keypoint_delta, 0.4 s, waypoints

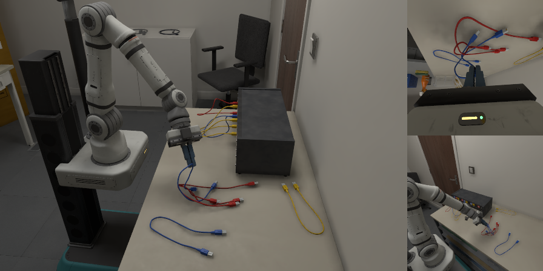R -48 624 873, 26 71 -65, 93 0 37, 2. Base. Camera 745, -1 51 86, 100 1 0

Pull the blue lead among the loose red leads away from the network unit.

R517467424478506502472507494
